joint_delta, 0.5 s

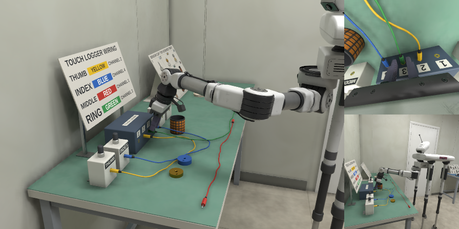R joints -62 98 87 95 -87 -76 -34, 834 134 68, 34 0 -94, 1 100 0, 25. Torso joints 506. Base. Camera 398 1232 563, 29 -89 -35, -95 -31 -1

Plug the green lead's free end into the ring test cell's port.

R474530427605423467581500 T499 B500500500
